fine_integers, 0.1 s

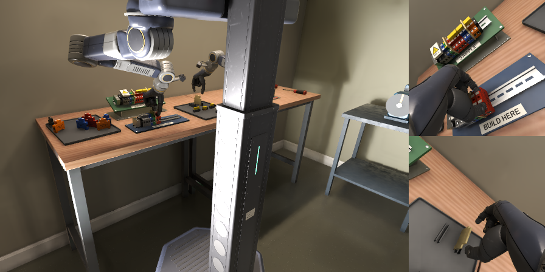R 555 -355 913, 4 0 -100, 100 7 4, 33, tips 15 13 124, 16 79 125, 6 44 74, -10 40 66, -22 39 60. L 416 11 881, 3 -1 -100, -100 0 -3, 11, tips 15 -28 124, 15 -64 125, 6 -45 63, -10 -43 56, -22 -41 51. Base. Camera -579 570 1235, 70 -60 -39, -65 -76 3
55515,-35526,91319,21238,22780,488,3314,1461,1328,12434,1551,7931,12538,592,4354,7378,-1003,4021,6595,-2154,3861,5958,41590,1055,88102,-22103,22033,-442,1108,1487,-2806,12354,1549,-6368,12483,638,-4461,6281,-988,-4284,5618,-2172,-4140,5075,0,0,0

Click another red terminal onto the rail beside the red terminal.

55625,-35489,91231,21247,22796,449,3363,1471,1319,12435,1568,7916,12542,569,4342,7308,-1006,4026,6598,-2129,3854,5959,41470,1309,85959,-22137,22027,-259,0,1641,-4614,11856,1789,-4528,11838,636,-4465,6276,-1011,-4227,5598,-2096,-4057,5138,0,2,0
